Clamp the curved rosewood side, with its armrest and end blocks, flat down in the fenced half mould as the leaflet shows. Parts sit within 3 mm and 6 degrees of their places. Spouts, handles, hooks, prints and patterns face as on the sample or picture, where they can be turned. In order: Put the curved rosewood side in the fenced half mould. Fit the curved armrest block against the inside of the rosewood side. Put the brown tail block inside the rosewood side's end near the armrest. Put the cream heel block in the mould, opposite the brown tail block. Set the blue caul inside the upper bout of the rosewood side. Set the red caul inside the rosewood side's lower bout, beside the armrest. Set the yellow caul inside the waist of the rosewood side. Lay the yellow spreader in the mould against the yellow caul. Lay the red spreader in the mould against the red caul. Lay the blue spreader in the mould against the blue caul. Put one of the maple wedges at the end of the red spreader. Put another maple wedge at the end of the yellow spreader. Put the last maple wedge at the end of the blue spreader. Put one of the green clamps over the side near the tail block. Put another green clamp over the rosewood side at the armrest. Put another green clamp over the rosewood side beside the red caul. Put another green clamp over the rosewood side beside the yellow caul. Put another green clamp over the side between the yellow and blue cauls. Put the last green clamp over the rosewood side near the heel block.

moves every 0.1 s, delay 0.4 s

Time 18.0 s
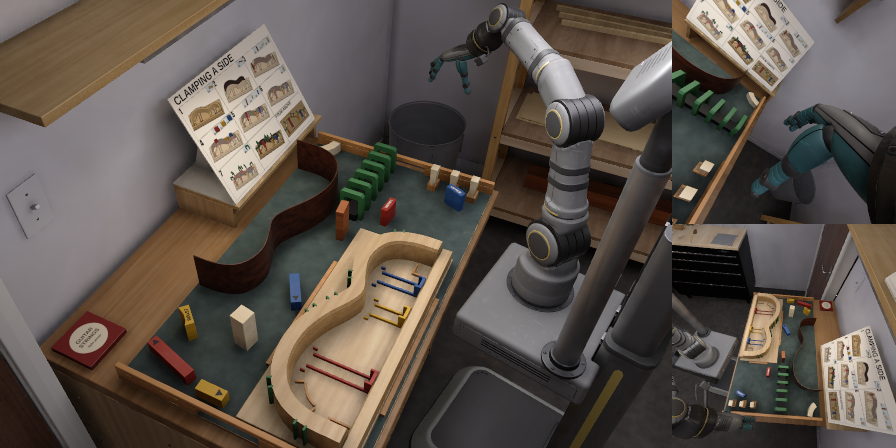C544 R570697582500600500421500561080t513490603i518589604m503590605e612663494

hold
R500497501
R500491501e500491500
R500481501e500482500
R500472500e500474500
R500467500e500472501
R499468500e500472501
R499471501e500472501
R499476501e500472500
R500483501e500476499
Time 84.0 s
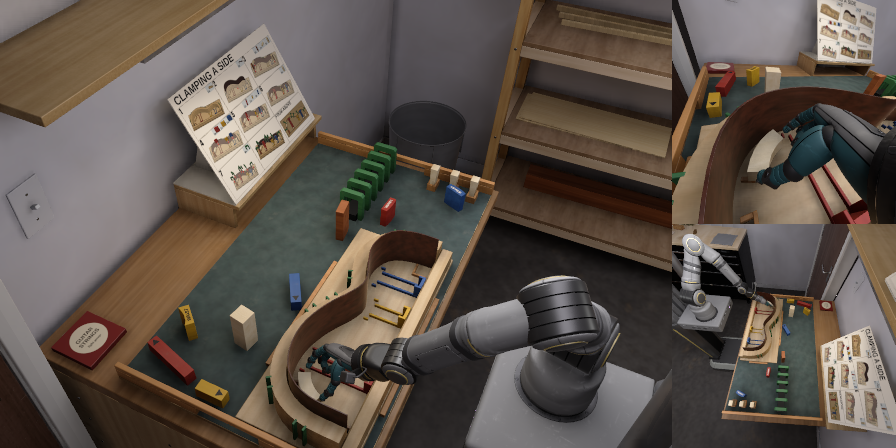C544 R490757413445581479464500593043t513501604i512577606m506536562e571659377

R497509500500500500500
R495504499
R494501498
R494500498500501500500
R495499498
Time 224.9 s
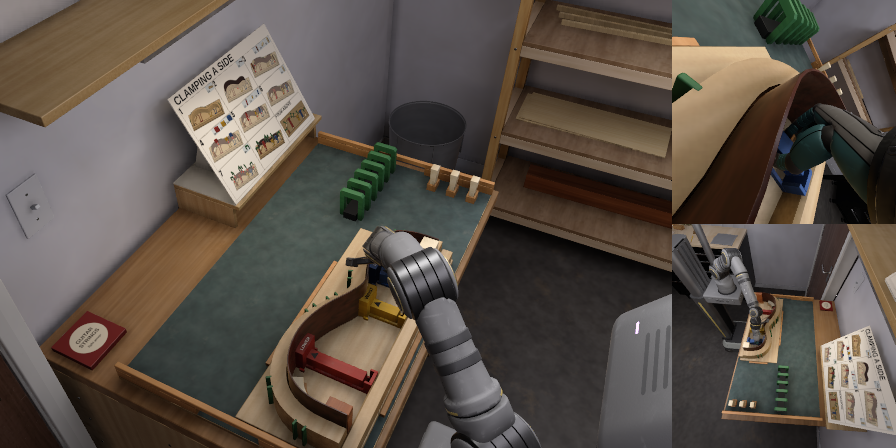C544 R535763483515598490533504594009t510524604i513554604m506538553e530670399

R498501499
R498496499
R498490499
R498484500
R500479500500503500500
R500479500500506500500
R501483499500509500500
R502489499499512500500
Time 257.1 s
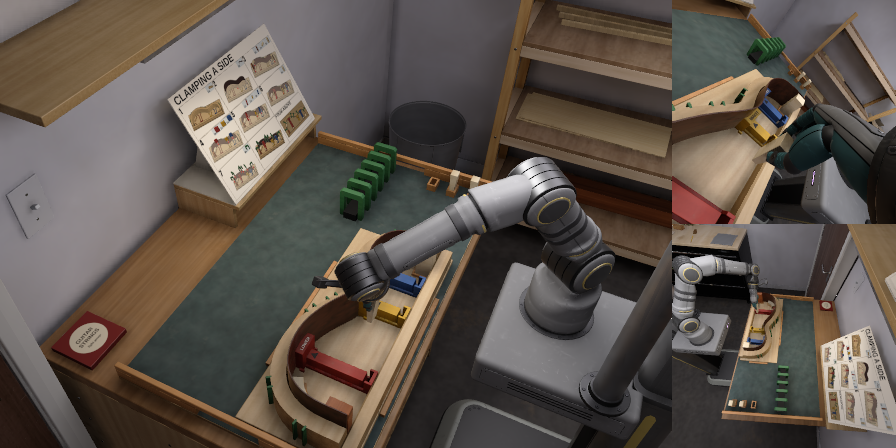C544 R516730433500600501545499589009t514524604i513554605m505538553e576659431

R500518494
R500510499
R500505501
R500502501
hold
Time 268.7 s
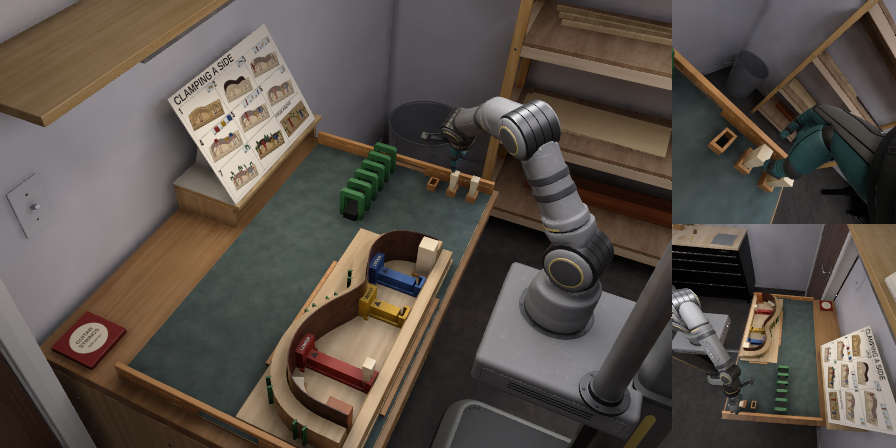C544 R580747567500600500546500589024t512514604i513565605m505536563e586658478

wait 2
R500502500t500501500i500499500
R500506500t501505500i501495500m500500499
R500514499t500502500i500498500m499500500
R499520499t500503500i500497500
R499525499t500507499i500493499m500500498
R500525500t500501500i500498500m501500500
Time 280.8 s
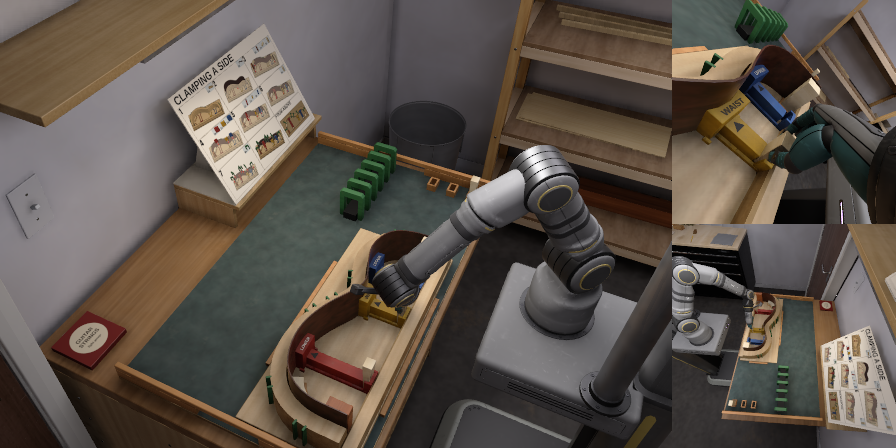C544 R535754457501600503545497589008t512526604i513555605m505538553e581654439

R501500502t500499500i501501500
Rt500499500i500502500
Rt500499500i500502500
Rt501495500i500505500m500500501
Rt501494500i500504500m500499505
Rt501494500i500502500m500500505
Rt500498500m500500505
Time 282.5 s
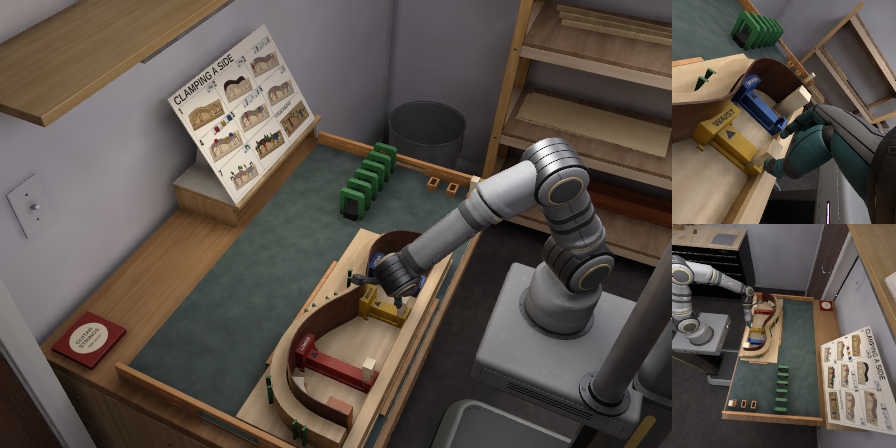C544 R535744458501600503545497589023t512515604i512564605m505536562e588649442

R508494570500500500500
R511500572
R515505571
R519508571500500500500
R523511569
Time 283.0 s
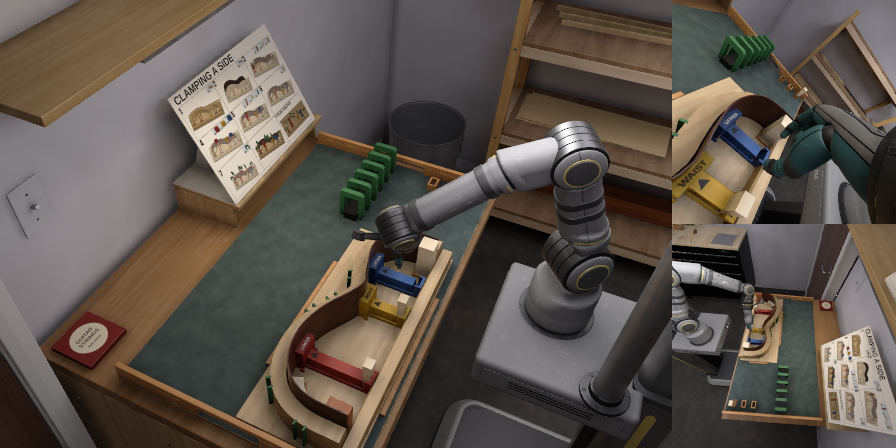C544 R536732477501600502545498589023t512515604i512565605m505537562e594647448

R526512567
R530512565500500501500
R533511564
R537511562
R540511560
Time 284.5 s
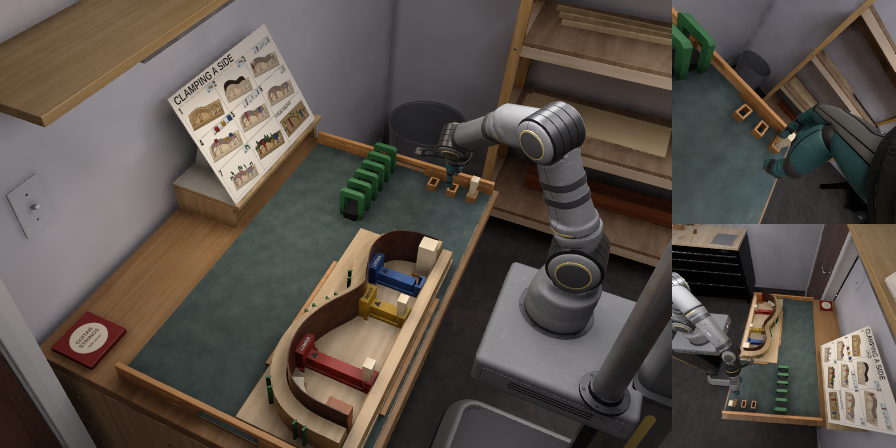C544 R578744552500600500545500589023t512515604i512565605m505537562e590651468

R509501506
R504501503
hold
hold
hold
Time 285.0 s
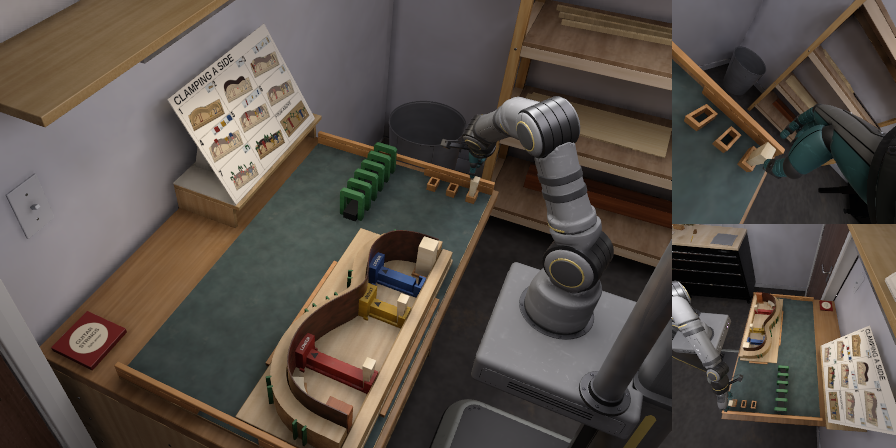C544 R591746561500600500545500589023t512515604i512565605m505537562e591653474

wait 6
R499503499
R499507499t501505500i501495500m500500499
R499514499499501500500t500502500i500498500m499500500
R499520500t500502500i500498500m499500500
R499524501t500507499i500494499m500500499
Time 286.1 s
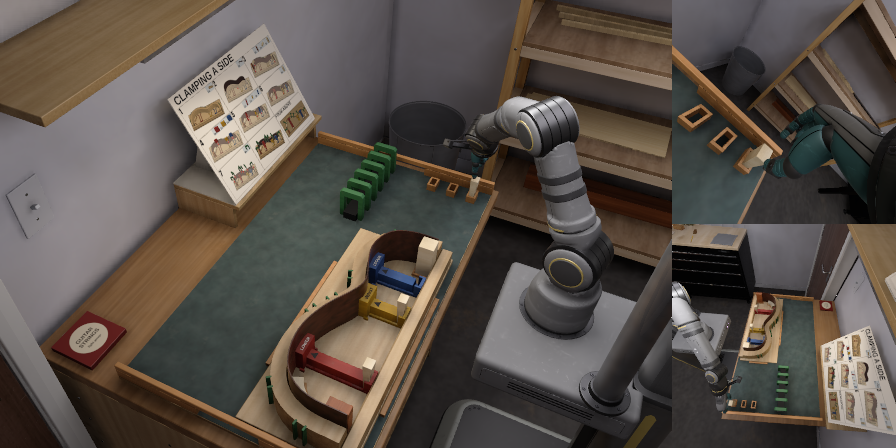C544 R592747561500600500545500589023t512515604i512565605m505537562e591653474

R499525501t500501500i500498500m501500500
R499521500t500505499i500494499m501500499
R499515500t500497501i500503501m500500501
R500508500
R500504500
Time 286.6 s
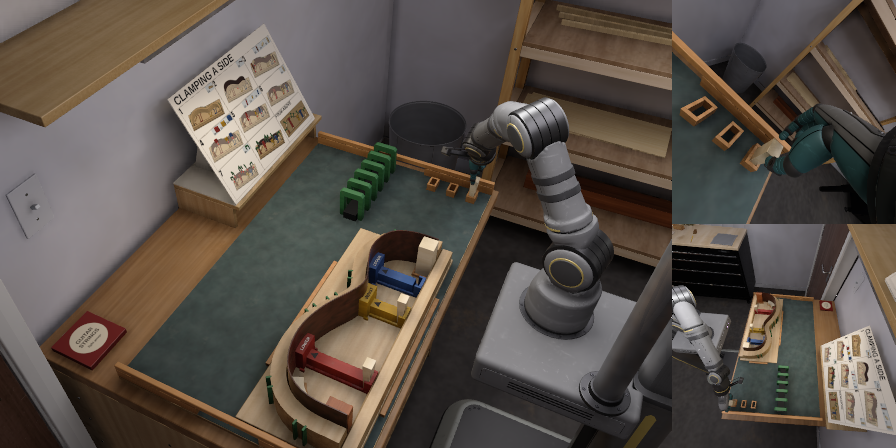C544 R592755561500600500546500589014t513520604i513559605m505536561e587656477

Ri500501500
hold
hold
Rt500506500i500495500
hold
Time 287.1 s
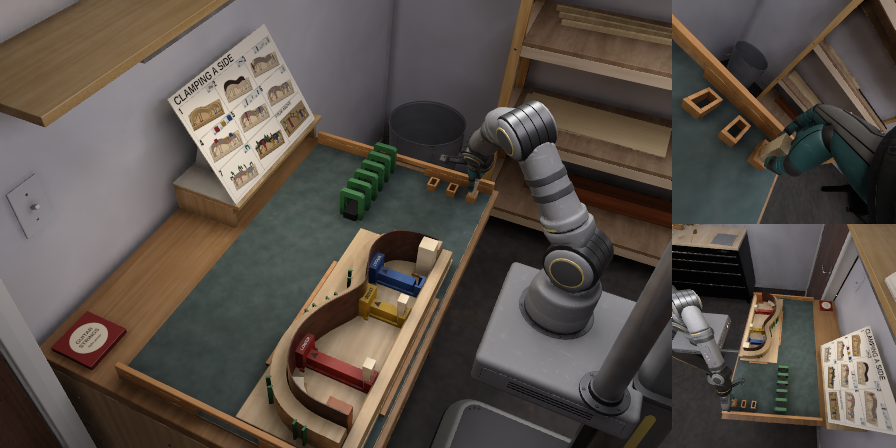C544 R592759561500600500546500589019t513517605i513561605m505536562e584659479

Rt500506500i500495500
Rt500505500i500494500
Rt500501500i500498500
Rt500505498i500494498m500500499
Rt501510497i501490497m500500497
Rt501513496i502488496
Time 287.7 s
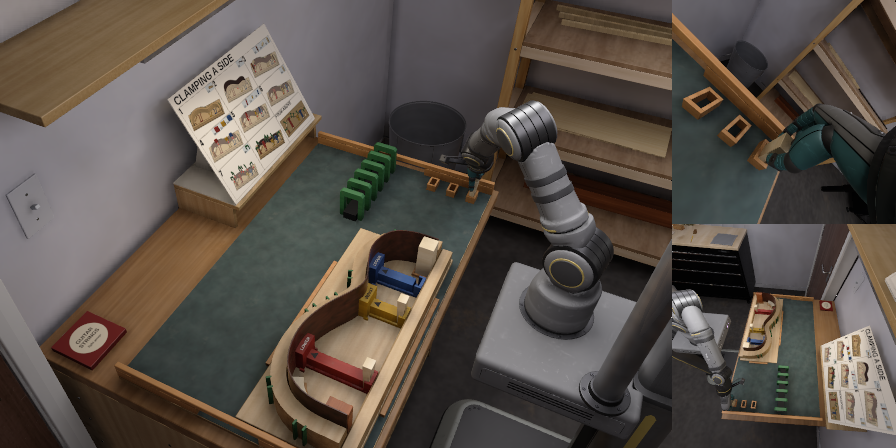C544 R592759561500600500546500589011t513523605i513557606m505536562e584659479

Rm500500497
Ri502488497m500500497
hold
Rm500500497
hold
hold
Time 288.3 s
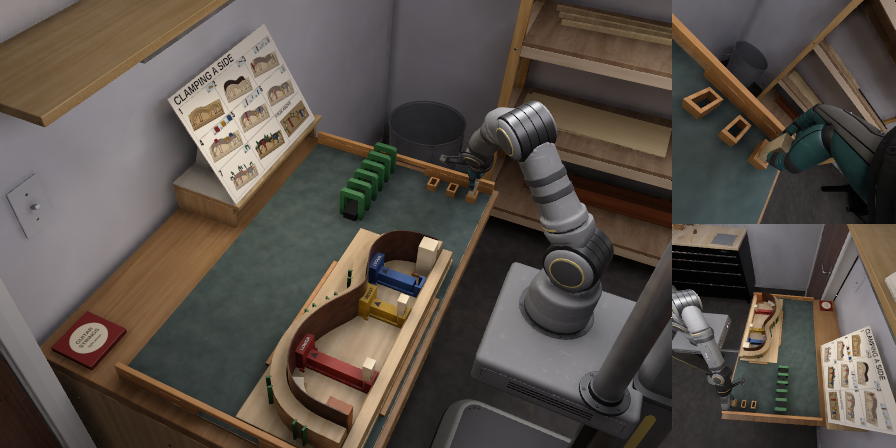C544 R592759561500600500546500589009t513524604i513555605m505537559e584659479

R500496500t501518494i502482493m500500498
R500490500t502522492i503478491
R500480500m500501498
R499472500t503523492
R492467502m500501499
R482466504
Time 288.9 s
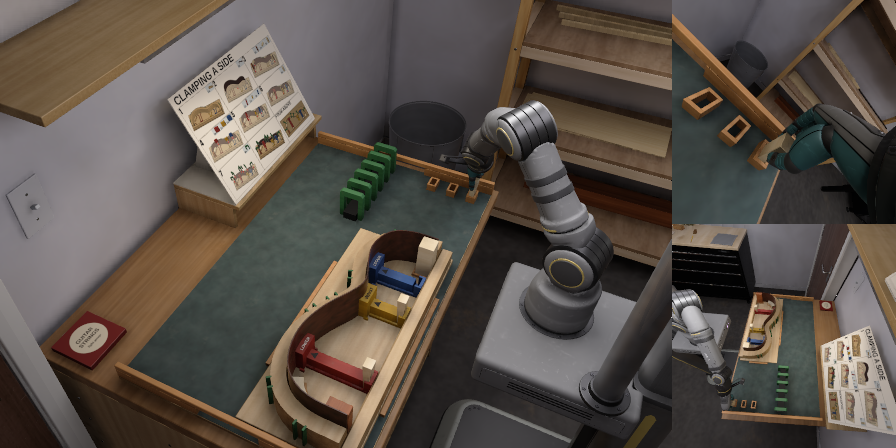C544 R592758561500600500546500589009t513524604i513555605m505537555e585658478

R467470507
R452475509
R440480509
R433484508
R430487506
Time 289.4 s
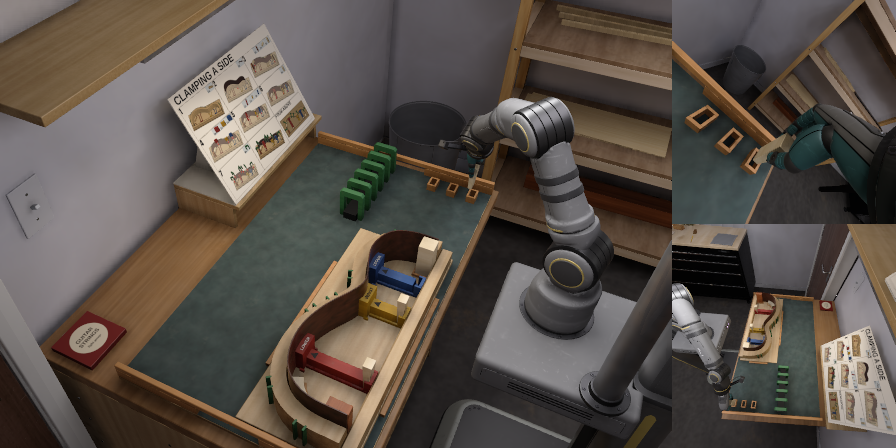C544 R587745562500600500546500589009t513524604i513555605m505538553e590654474

R429488504
R429488500
R429487495
R431486488
R434485480
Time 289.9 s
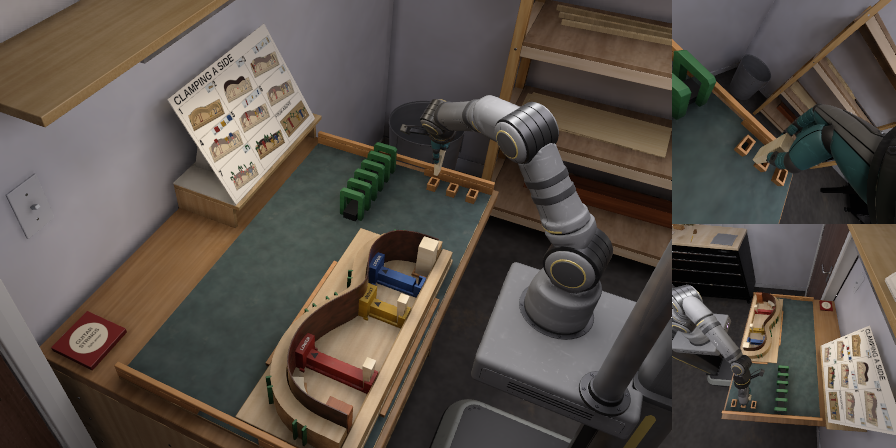C544 R561739565501600499546500589009t513524604i513555605m505538553e581659476

R440483469500499501500
R447482459t501523492
R460481448
R473481440
R487482434
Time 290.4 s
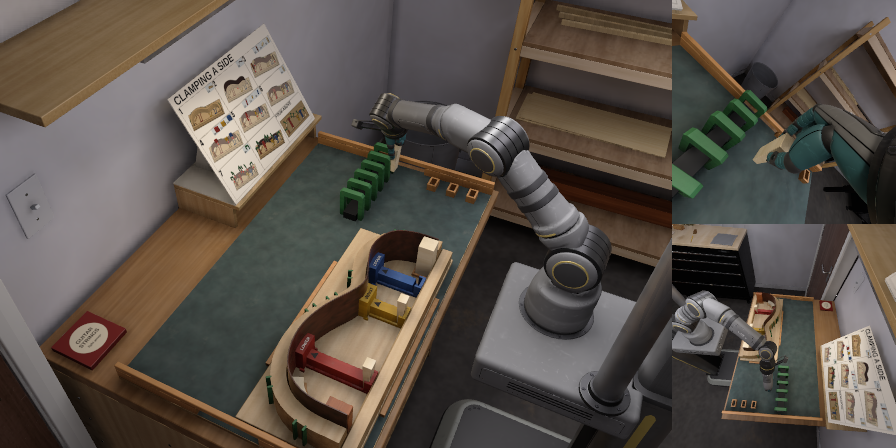C544 R533733560500600499546500589009t513524604i513555605m505538553e571667476

R499484431e521470466
R508488431
R515491431
R521495432
R526498433
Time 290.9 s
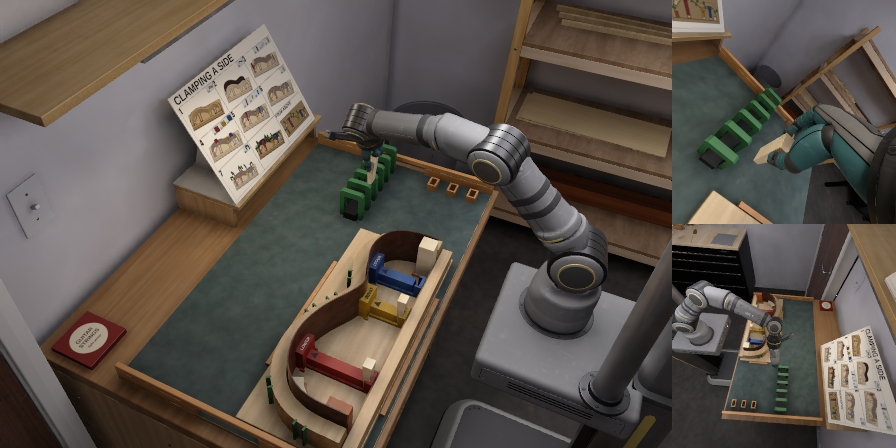C544 R521725535500600500546500589009t512524604i513555605m505538553e572660464

R529503435
R531507436
R532512437
R533518440
R531525446
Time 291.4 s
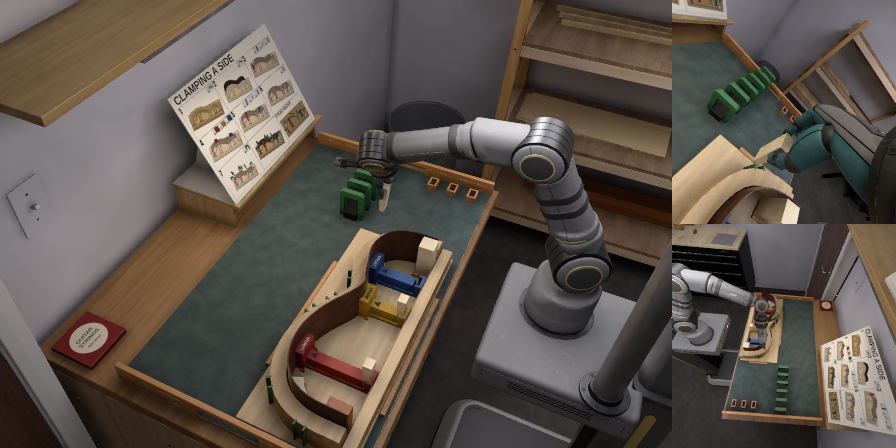C544 R529723507499600500545500589009t512524604i513555605m505538553e588649453

R528532455
R521536468
R513536480
R507528490
R502520496
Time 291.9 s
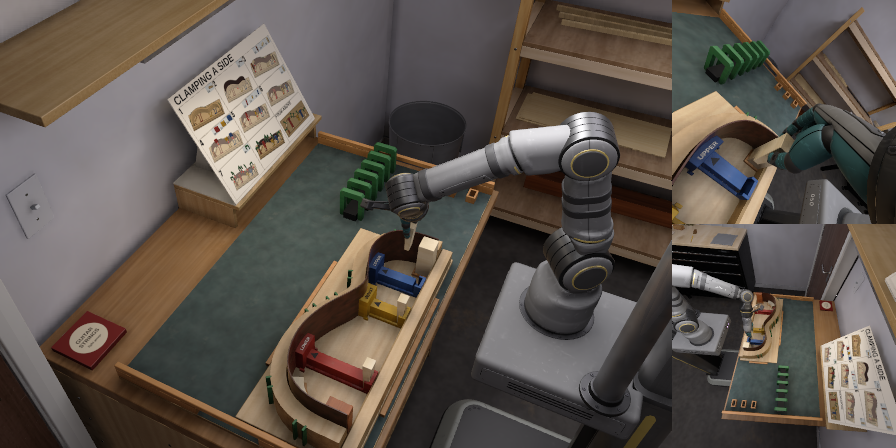C544 R542731483499600500545500589009t512524604i513555605m505538553e600645449

hold
R500505501
R500502501t504523492
hold
hold
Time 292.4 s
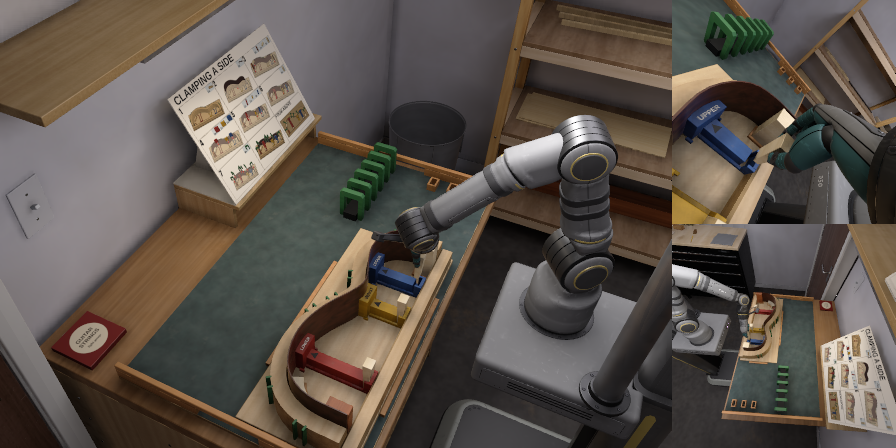C544 R545742478500600500546500589009t512524604i513555605m505538553e597646448

hold
hold
hold
hold
hold
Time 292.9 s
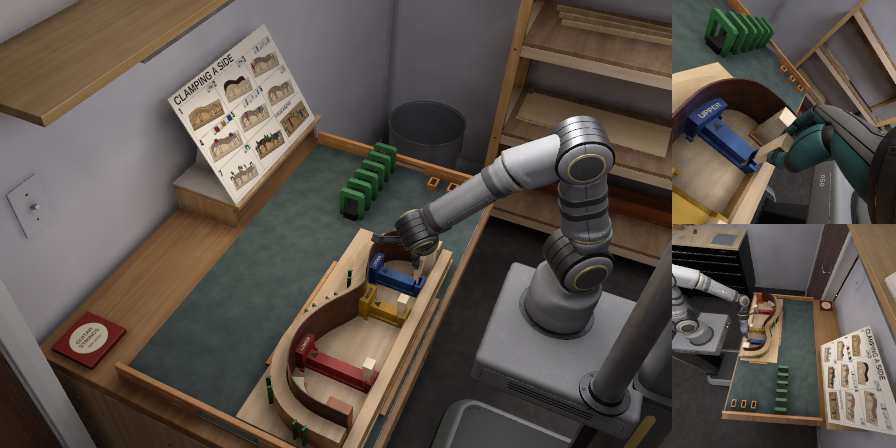C544 R545743478500600500546500589009t513524604i513555605m505538553e596646448

hold
R500500502
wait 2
R502503505494499502500t502523491
R504506508488498504500
R505508510484498506500
R504508508485499507500
R502508505489499505500
R501506503
R501504503498500501500
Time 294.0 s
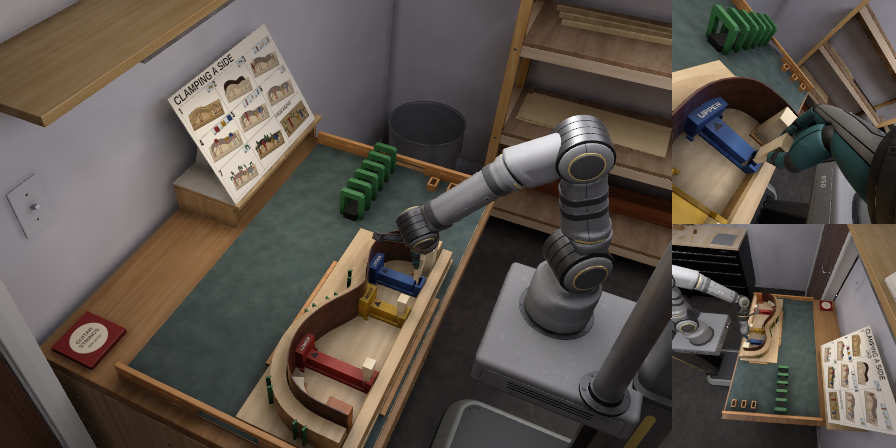C544 R546744479497600492544508589009t513524604i513555605m505538553e599645450

R502502504501500500500
R500501501506500498500
R499501497510500495500
R497502493513500493500
R496503493513500493500
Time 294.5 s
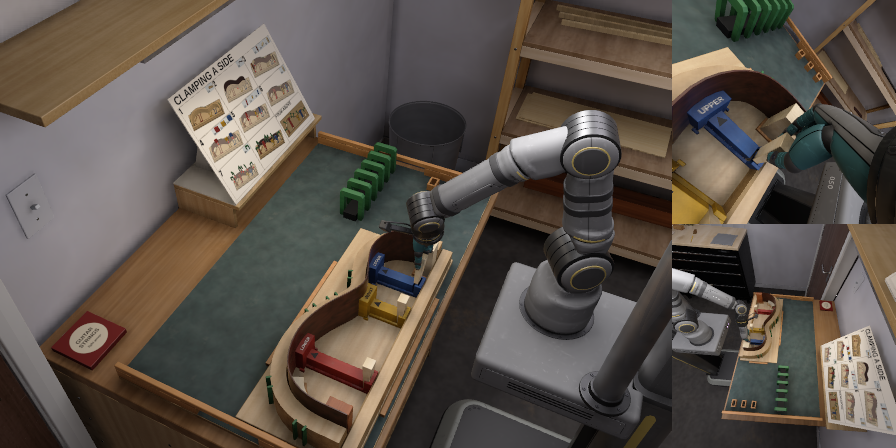C544 R547747480492598480543521588009t513525604i513555605m505538553e600645451

R497504495510500495500
R498506497
R500507499
R500507500
Rt501522492
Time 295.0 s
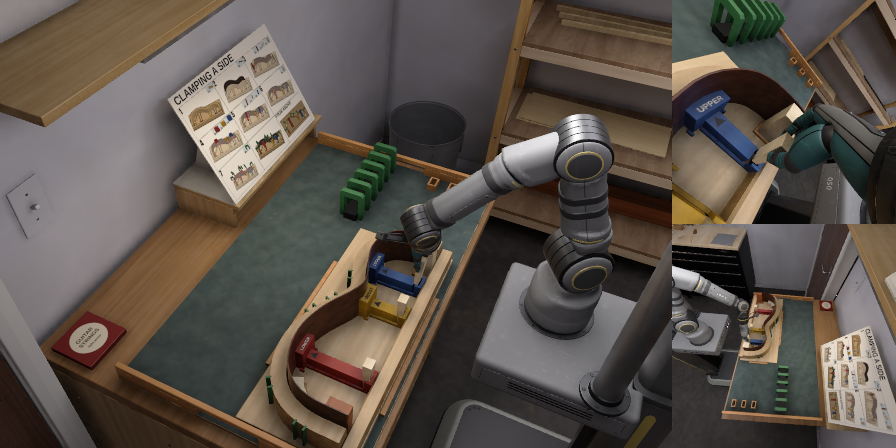C544 R546747479499600494544506590009t513525604i513555605m505538553e595647448

hold
hold
R500509500t502526489i505474489
R500513500t504535482i507466481
R500516500t504536481i507465480
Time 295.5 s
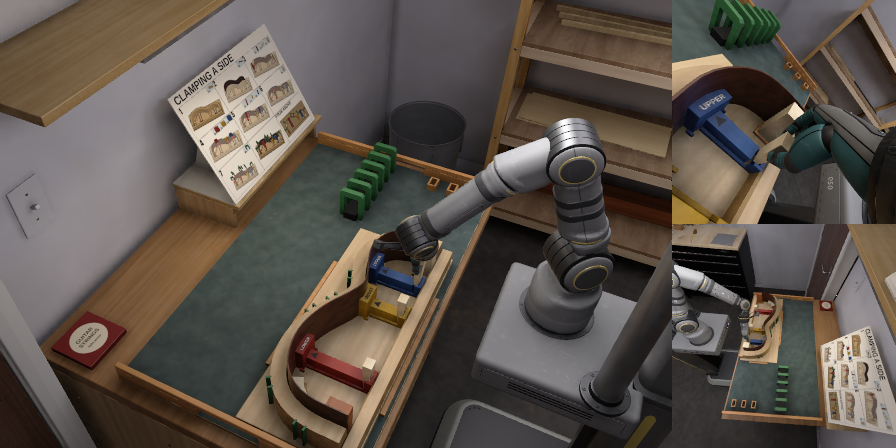C544 R546748478500600498544502590009t513525604i513555605m505538553e593647448

R500517500
R500517500i507465480
R500516500
R500514500
R500512500
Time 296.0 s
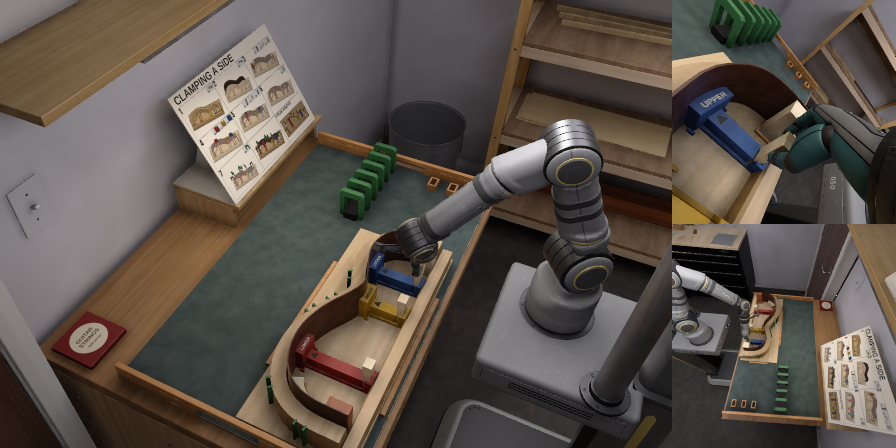C544 R546751478500600498544502590008t512525604i513555605m505538553e591648448

hold
hold
hold
hold
hold
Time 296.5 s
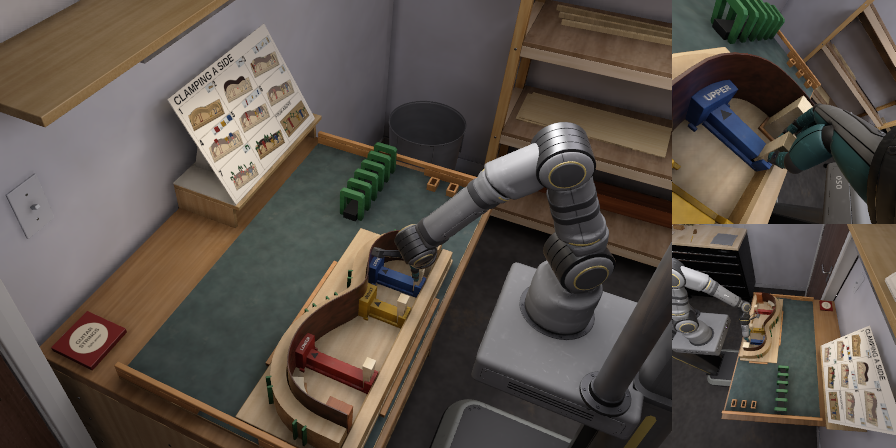C544 R546754478500600498544502590008t512525604i513555605m505538553e589649447

R500509501
R500511501499501500500
R500511501
R500511501
hold
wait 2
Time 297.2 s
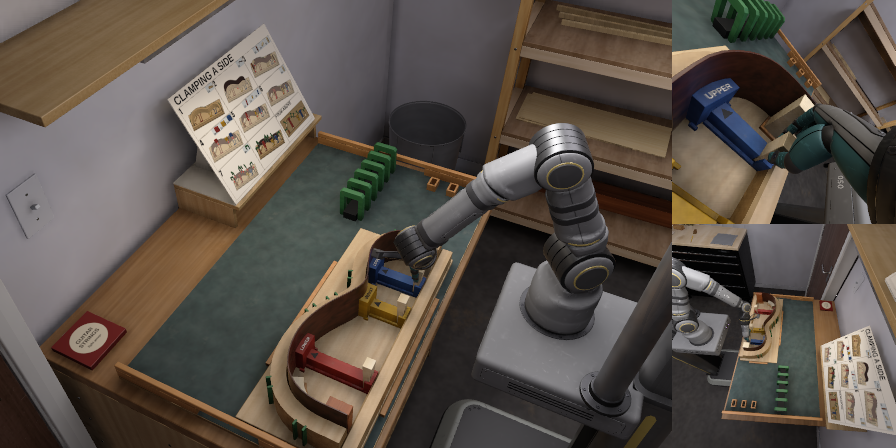C544 R546755478500600498544502590008t512525604i513555605m505538553e588649447

R500504501500500500500t502520493i503481493
R500501502t500501500i500499500
R500500502t500499500i500501500
R500500501500499500500t500499500i500502500
Rt500499500i500502500
Rt500499500i500502500
R500500501t500493499i500506500m500499503
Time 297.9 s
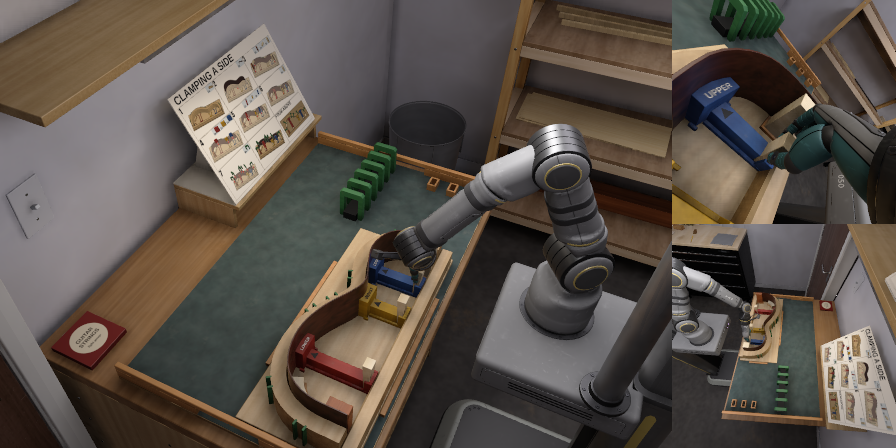C544 R546755478501600498545501589011t512523605i513556605m505538553e588649447

Ri500505500m500499506
Rt501496500i500502500m500498506
R500499501m500500505
R500496501m500501505
R500491501t500501500m500501505
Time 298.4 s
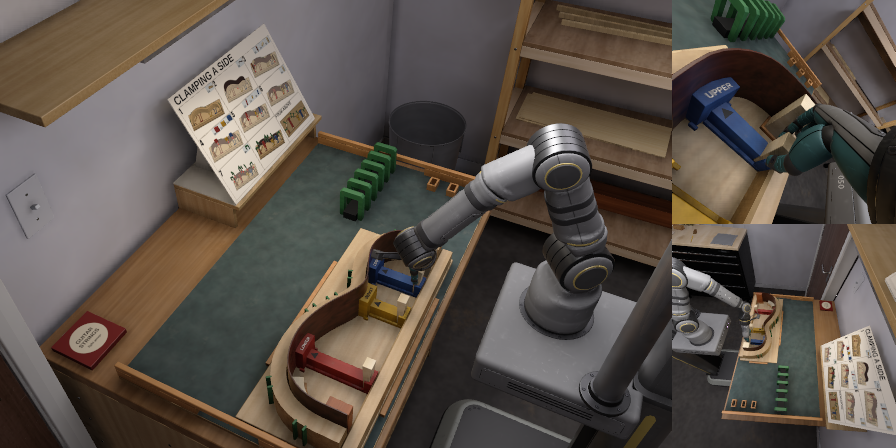C544 R546755478501600498544501590019t512517604i513561605m505537556e588649447

R500481501t500501500
R500471501t500497500i500504500m500500501
R500463501t500491500i500509500
R498459503500499500500t500486500i500514500m500500499
R492463509500496499500t500483500i500517500
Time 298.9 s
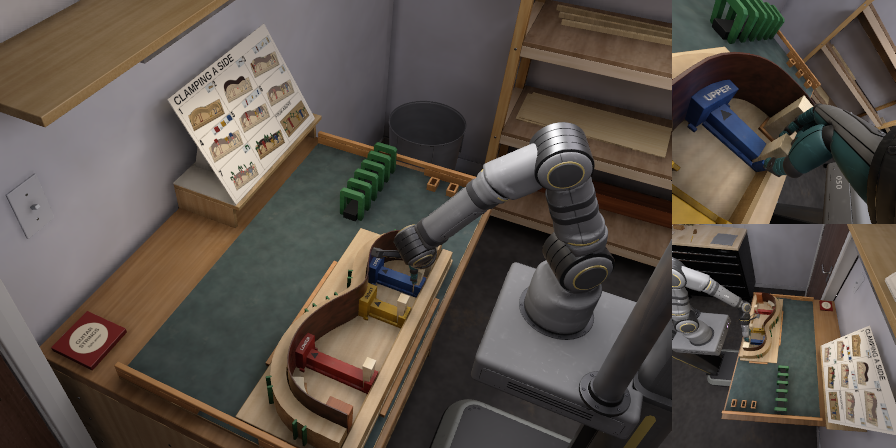C544 R546752478501600498544501590020t513516604i513561605m505537563e590648447

R484471516500493499500t500485500i500515500
R473482527499488498500
R464490535499483497500
R459497542499479496500
R457501546500476496500
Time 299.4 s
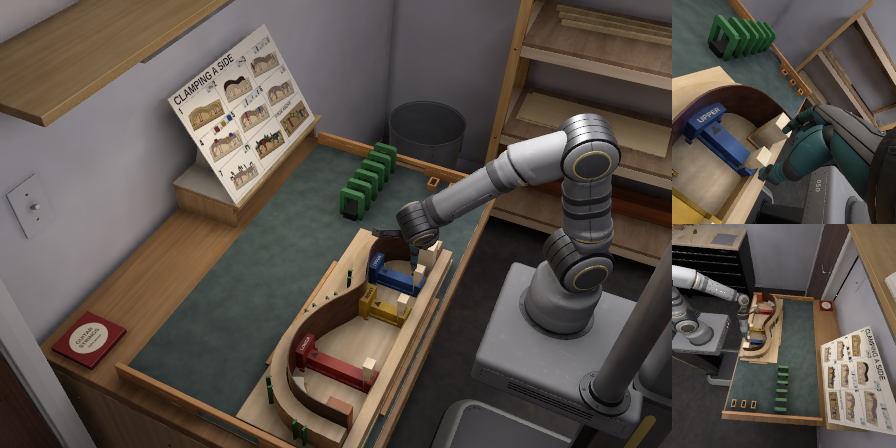C544 R544737480501600498541501591047t512499605i513581605m505537562e599645449

R458504547500475497500
R460506546500474497500
R464506545501474497500
R467506543501474497500
R471506542501475497500
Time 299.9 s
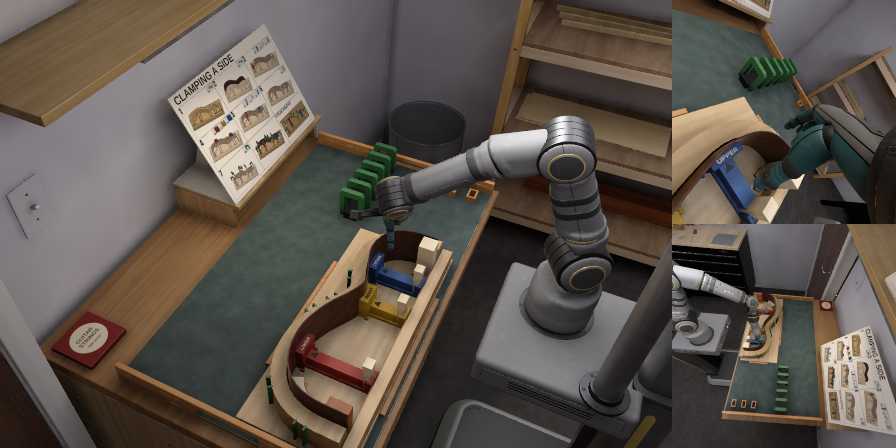C544 R528735496507600498514501599053t512494604i513584605m505537562e589649451

R473506540501475497500
R477506539502475497500
R480506537502474497500
R484506535502474497500
R487506534502474497500
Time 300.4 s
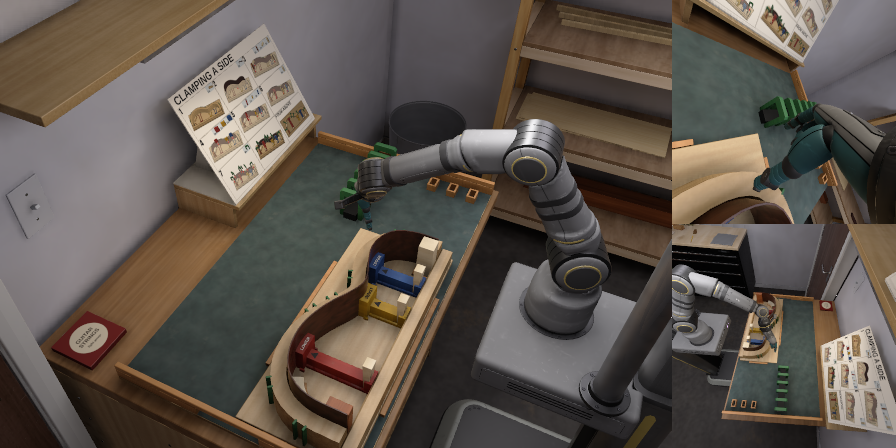C544 R515738514512599502479501598053t512494604i513584605m505537562e580654457

R491506532502475497500
R494505531503475498500
R498505530503475498500
R501505528503475498500
R504506526503476498500
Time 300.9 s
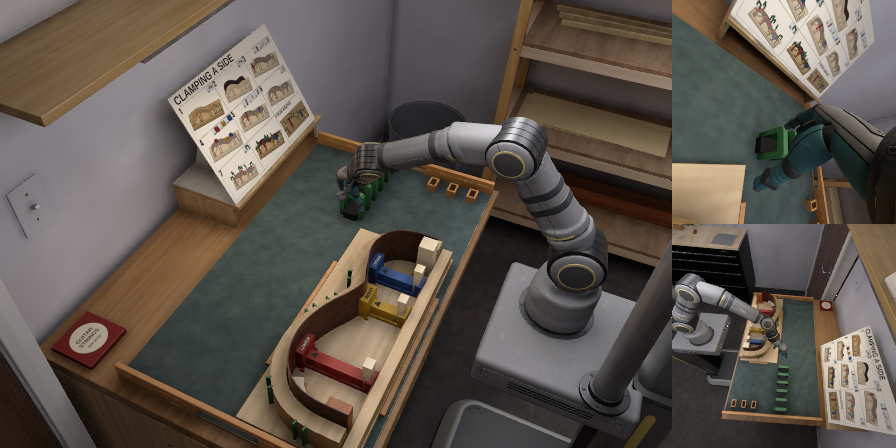C544 R508740528516598509445501584053t512494604i513584605m505537562e576658465

R506505523503477498500
R508504520503480499500
R508502516502483499500
R507502511502488500500
R504501507501493500500
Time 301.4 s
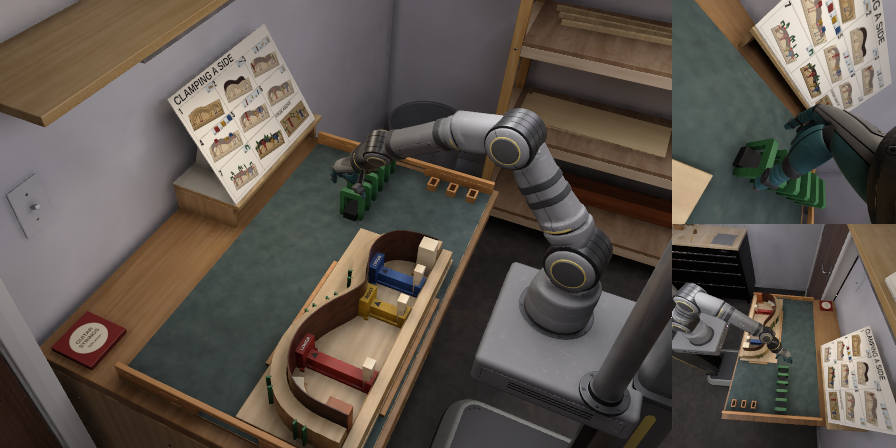C544 R508742540514597518420500560053t512494604i513584605m505537562e580660476

R503501503501496500500
hold
hold
hold
hold
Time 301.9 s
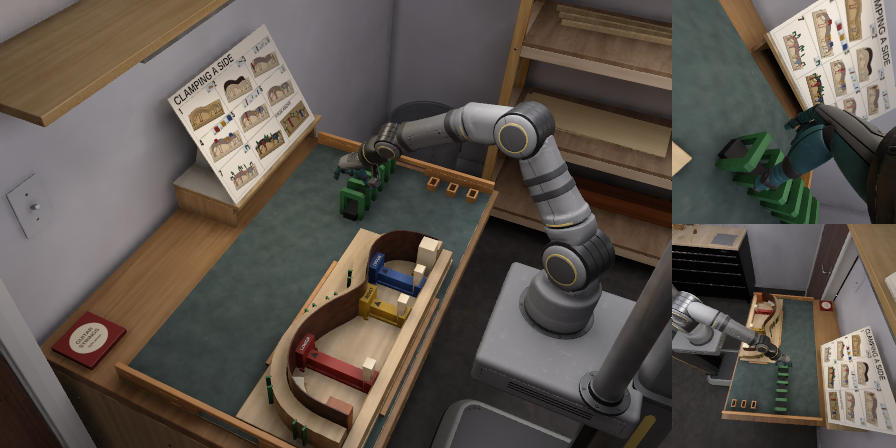C544 R511743544511597523411500545053t512494604i513584605m505537562e585660482

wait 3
R499503500
R499506500
R499514499499500499500
R499520499
R499525499
R499525500
R500521500
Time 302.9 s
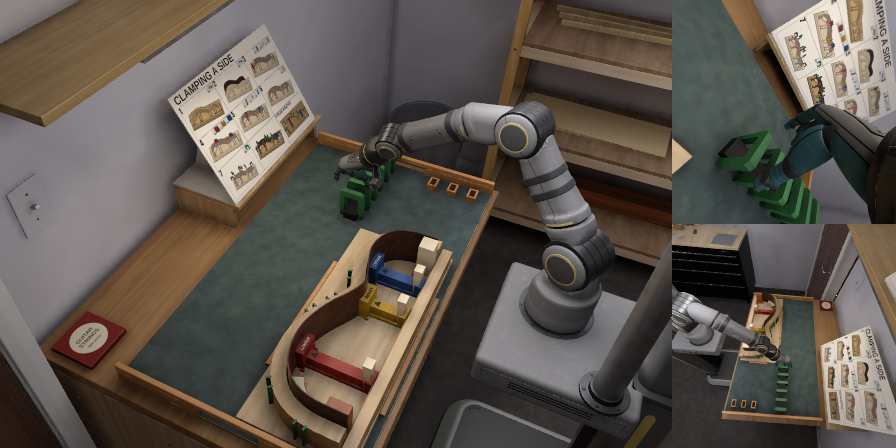C544 R511745544511597524411500545053t512494604i513584605m505537562e584661482

R500514500
R500508500
R500504500
hold
hold
